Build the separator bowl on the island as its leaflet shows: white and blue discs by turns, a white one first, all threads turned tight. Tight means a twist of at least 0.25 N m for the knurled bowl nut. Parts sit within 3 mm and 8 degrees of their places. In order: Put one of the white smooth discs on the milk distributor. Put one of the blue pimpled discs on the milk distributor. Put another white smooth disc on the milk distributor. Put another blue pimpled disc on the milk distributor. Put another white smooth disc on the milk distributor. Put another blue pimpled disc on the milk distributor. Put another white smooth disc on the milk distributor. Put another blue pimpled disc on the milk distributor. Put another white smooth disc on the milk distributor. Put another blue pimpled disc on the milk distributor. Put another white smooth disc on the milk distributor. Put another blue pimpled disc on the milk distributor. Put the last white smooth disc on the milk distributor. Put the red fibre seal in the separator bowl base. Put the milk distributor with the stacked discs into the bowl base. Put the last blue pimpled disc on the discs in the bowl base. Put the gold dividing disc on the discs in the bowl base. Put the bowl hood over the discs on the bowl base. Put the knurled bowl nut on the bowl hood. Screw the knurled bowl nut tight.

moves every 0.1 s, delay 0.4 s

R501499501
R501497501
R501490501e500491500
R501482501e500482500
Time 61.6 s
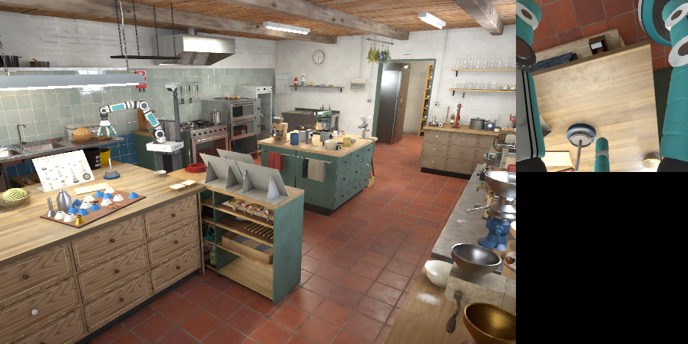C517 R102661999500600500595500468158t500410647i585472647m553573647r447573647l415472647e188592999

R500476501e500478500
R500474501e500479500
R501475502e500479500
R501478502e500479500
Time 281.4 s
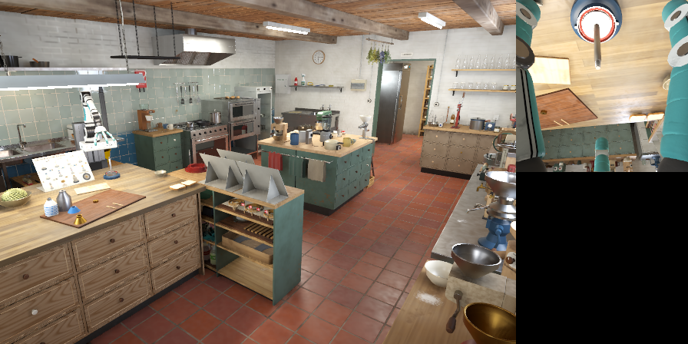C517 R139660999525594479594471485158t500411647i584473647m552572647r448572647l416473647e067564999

R499499500t500505500i490503500m494492500r506492500l510503500
Rt500506500i490503500m494491500r506491500l510503500
Rt500507500i489504500m493491500r507491500l511504500
Rt500507500i489504500m493491500r507491500l511504500
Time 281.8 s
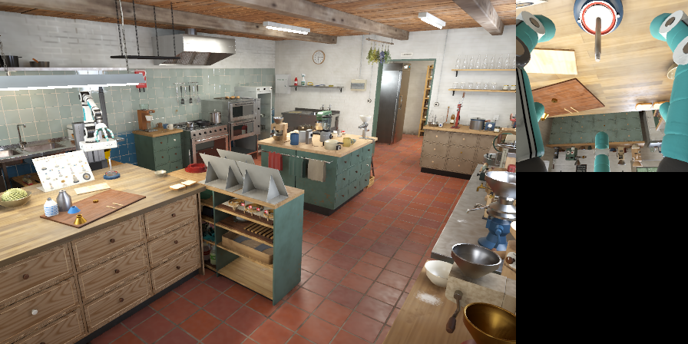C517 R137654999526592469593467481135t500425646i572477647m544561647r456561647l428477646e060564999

Rt500508500i489504500m493491500r507491500l511504500
Rt500508500i489503500m493490500r507491500l511503500 B499502502
Rt500508500i489503500m493490500r507491500l511503500 B496506505
Rt500508500i489503500m493490500r507491500l511504500 B492512509
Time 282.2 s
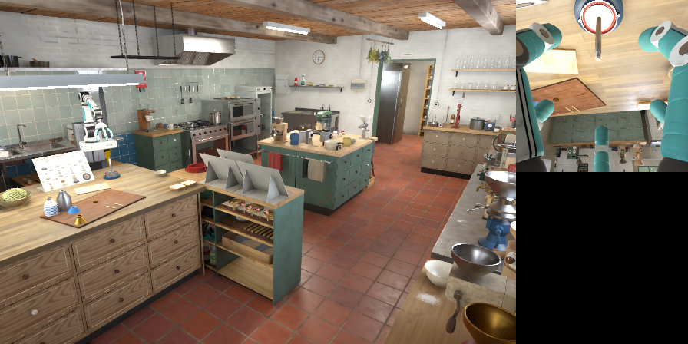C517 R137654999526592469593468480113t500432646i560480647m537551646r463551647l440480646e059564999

Rt500509500i489504500m493490500r507490500l511504500 B488517514
Rt500510500i489504500m493491500r507490500l511504500 B484522518
Rt500511500i489504500m493491500r507490500l511504500 B481526521
Rt500511500i488504500m493491500r507490500l511504500 B479530525
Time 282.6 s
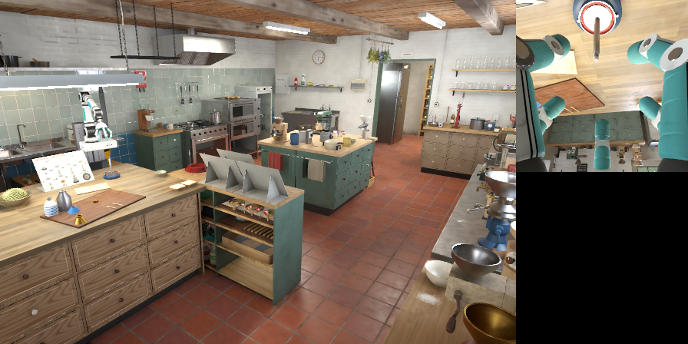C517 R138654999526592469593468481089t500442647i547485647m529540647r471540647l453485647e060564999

Rt500511500i495502500m497495500r503495500l505501500 B476534528
Rt500511500i495502500m497496500r503496500l505501500 B474537531
Rt500511500 B472539533
Rt500502499i494502498m497495498r504495498l505502498 B470541535
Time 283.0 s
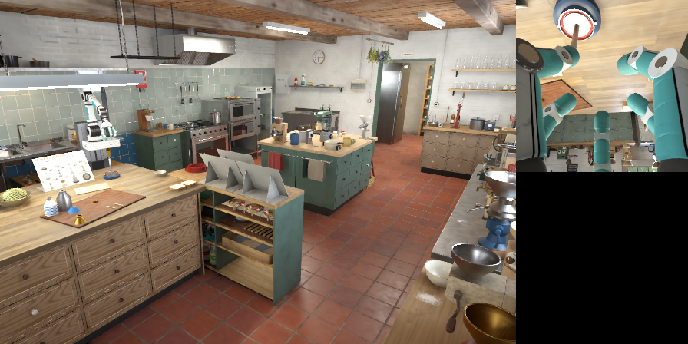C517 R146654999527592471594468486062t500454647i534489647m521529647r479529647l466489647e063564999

Rt500501500i499500500m500499500r501499500l501500500 B468543536
Rt500503500 B468544537
Rt500504499i495501498m497496498r502496498l504501498 B468544537
Rt500500501i501500500m500501500r499501500l500500501 B469544536
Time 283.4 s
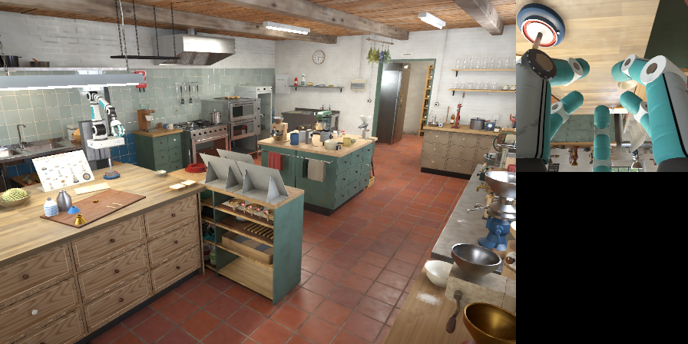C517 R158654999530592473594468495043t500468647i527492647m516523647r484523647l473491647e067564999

Rt500502500l499500500 B469543535
Rt500504499i495501498m497496498r503496498l505502498 B470541534
Rt500502500i501499501m501501501r499501501l499500501 B472539533
Ri502499501r499502501l498500501 B475536531
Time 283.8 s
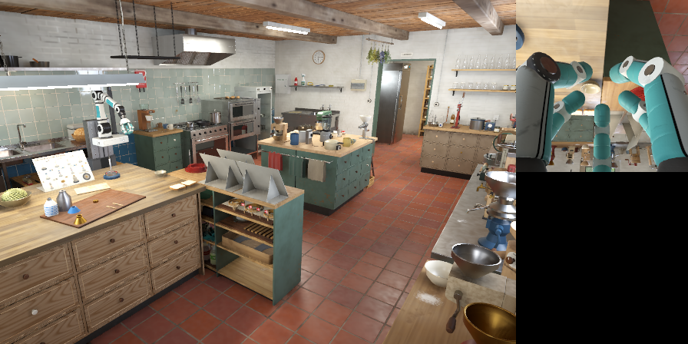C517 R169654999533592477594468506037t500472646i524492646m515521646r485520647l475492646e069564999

Rr498503501 B477532527
B479529524
B482525521
B486521517
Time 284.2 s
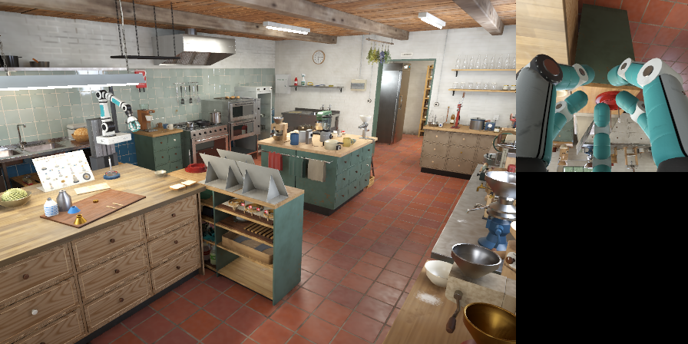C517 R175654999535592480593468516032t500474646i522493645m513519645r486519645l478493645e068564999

B489516513
B493510509
B497505504
hold
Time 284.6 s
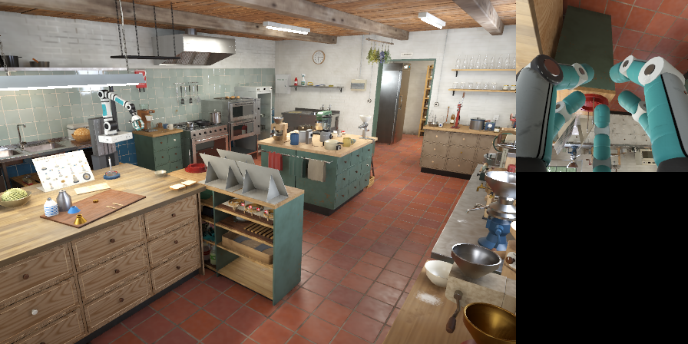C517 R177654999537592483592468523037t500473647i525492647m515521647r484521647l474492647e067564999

B503502499
B506504498
B508507497
B511509496
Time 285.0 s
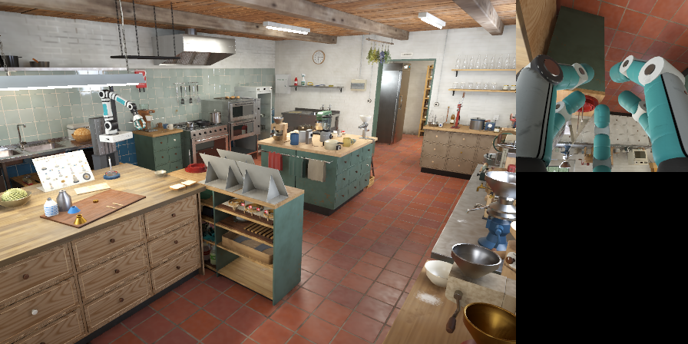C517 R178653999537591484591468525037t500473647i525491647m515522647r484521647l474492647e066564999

B514511495
B516513494
B519516493
B522518492
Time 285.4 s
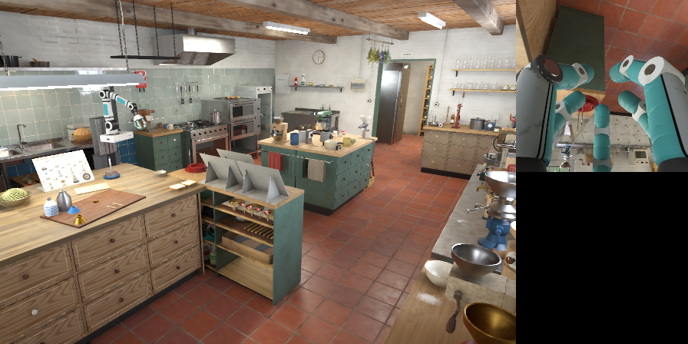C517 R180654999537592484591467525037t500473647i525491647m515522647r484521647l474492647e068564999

B524519492
B526521491
B529524490
B531526489
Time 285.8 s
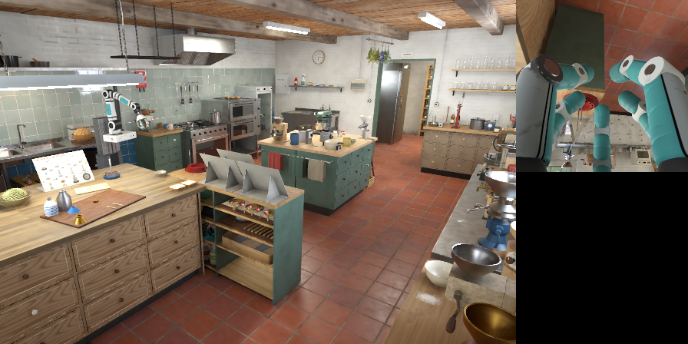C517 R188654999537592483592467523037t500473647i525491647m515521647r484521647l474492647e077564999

B533527488
B536528487
B538530486
B540532486
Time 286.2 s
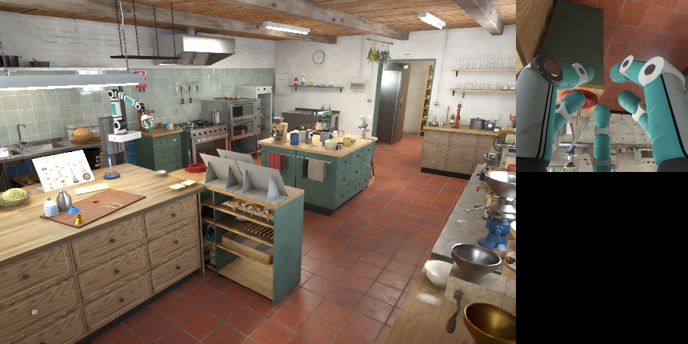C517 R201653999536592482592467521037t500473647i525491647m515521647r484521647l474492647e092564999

B542534485
B544536485
B545537484
B547538483
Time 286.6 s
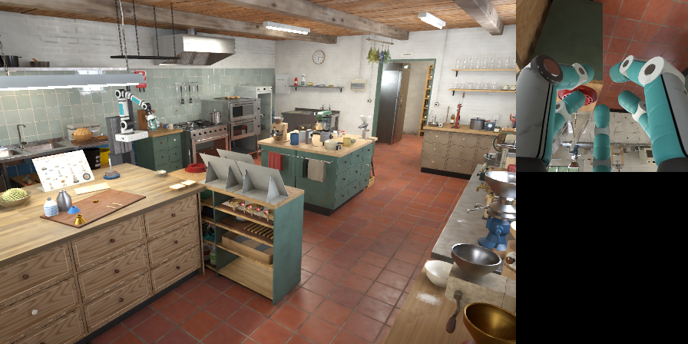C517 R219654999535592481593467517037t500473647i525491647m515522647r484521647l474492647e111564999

B549539483
B551540482
B552541481
B553542481
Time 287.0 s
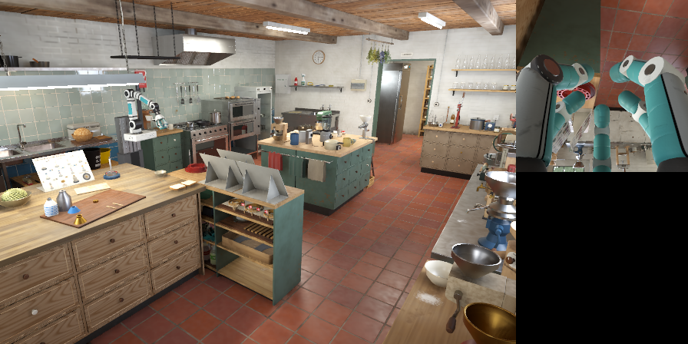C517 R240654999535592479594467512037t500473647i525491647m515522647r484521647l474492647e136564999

B554543481
B555544481
B556544481
B556545480
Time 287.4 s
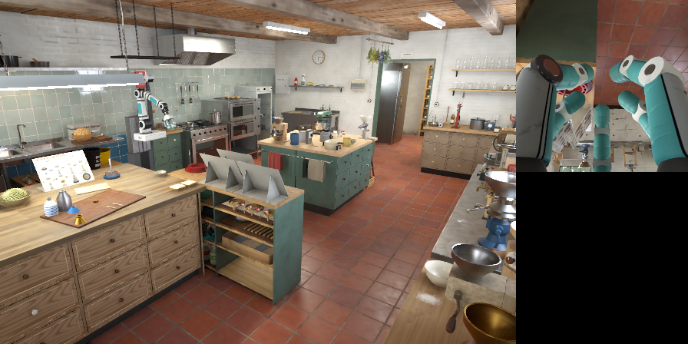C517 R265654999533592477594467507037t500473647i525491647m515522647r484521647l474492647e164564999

B557546480
B558546480
B558546479
B558546479
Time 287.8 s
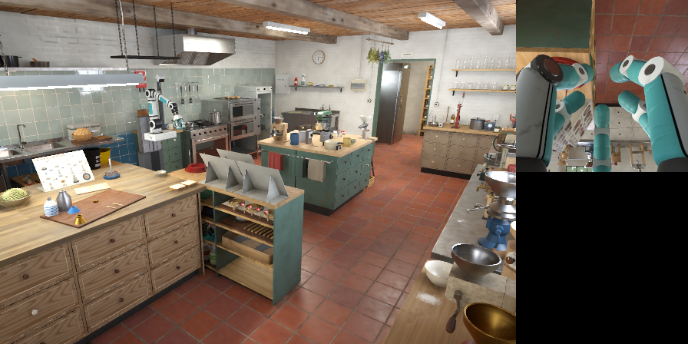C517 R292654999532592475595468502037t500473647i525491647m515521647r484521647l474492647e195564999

B559547479
B559547480
B558546480
B558546479
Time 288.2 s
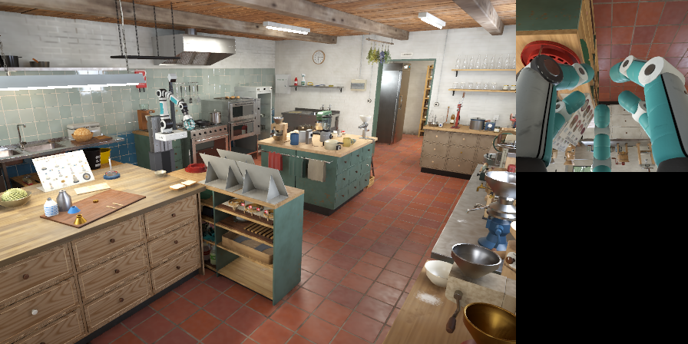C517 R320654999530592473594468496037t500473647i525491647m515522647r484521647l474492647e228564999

B558546479
B557545480
B556544481
B555544481
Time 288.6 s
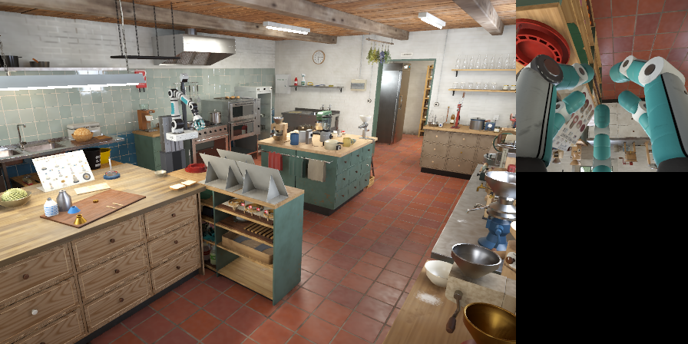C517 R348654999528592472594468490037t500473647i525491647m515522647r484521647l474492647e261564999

B554544481
B553543481
B552542481
B551540482
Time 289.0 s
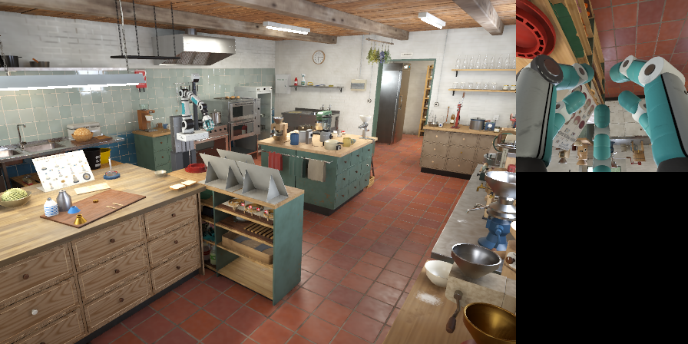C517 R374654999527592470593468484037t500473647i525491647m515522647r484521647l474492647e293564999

B550539483
B548538483
B546537483
B545536484
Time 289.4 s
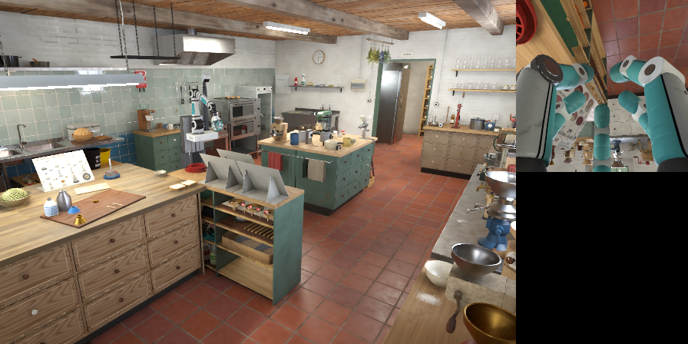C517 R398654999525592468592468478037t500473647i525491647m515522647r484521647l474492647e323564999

B543535485
B541533486
B539531486
B537529487
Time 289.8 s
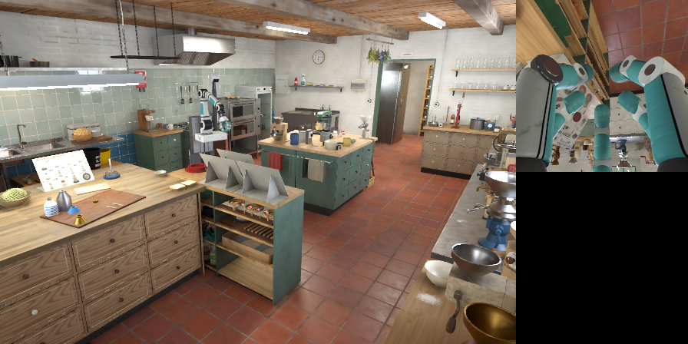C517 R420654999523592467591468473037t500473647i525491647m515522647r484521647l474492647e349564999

B534528488
B532526489
B530524489
B528523490
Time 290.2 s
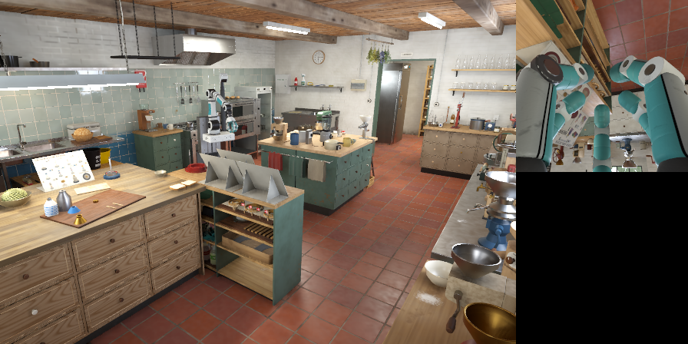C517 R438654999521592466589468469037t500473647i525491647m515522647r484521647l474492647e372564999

B525521491
B522518492
B520516493
B518514494
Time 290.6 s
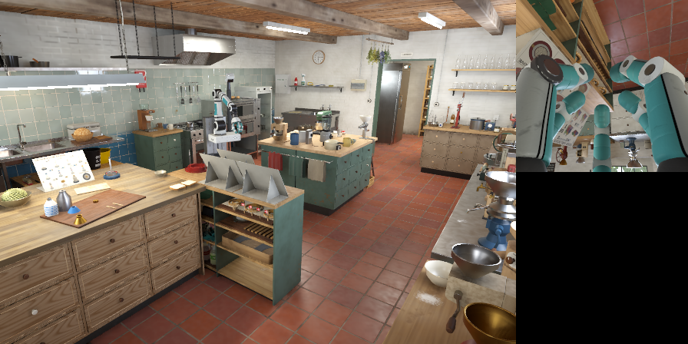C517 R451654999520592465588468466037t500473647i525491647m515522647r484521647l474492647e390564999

B515512495
B512510495
B509508496
B506506498
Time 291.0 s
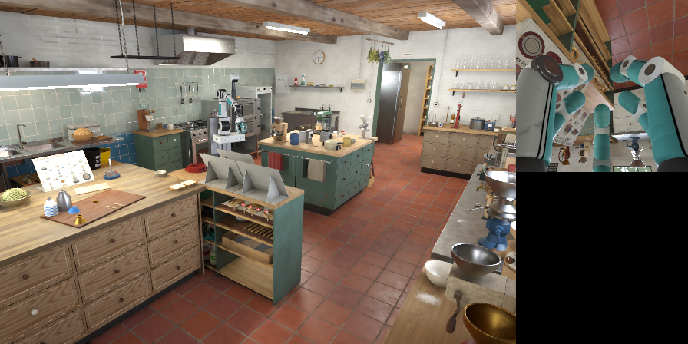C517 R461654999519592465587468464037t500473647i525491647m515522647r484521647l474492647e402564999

B504503499
hold
B502501500
B504502500
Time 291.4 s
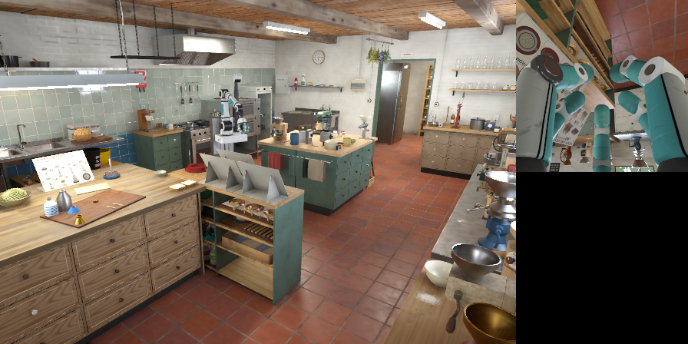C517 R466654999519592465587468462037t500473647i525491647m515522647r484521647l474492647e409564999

B506503499
B509505499
B512506500
B514507500
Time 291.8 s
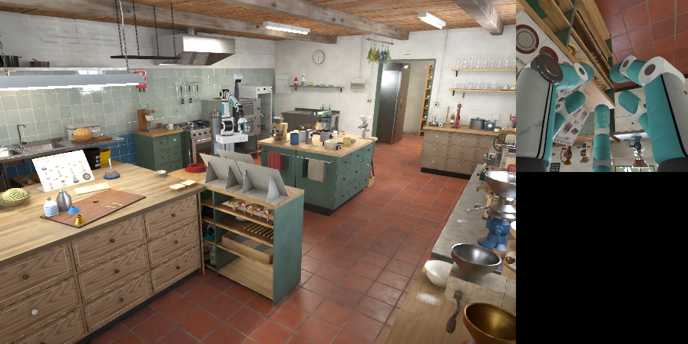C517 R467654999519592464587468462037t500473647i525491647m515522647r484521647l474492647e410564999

B516509499
B519510498
B522511499
B524512499
